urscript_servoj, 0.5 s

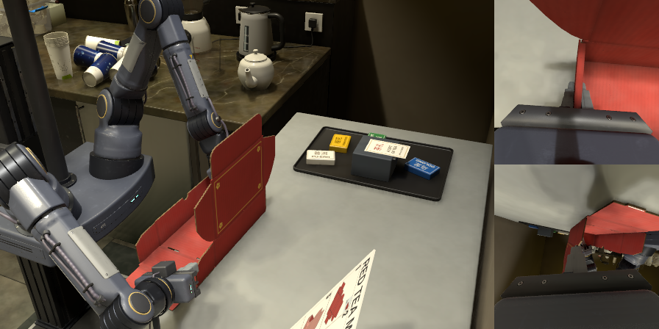R joints 25 52 1 65 42 91 36, 546 -229 83, -3 94 -34, -95 -14 -28, 0. L joints -26 35 -15 117 -75 15 77, 498 117 22, 49 -4 -87, -8 -100 0, 9. Torso joints 448. Base. Camera 998 -883 796, -38 77 -51, 91 42 -3
servoj([0.4441, 0.9131, 0.0147, 1.1414, 0.7348, 1.5802, 0.6250]) # right
rq_move(255) # right
servoj([-0.4613, 0.6061, -0.2609, 2.0471, -1.3076, 0.2599, 1.3493]) # left
rq_move(234) # left
set_torso([0.448])
set_base([0.000, 0.000, 0.0000])

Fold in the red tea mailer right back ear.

servoj([0.3979, 0.9481, 0.0586, 1.0455, 0.4905, 1.4940, 0.0579]) # right
servoj([-0.4872, 0.6133, -0.2910, 2.0492, -1.3488, 0.2430, 1.4010]) # left
rq_move(240) # left
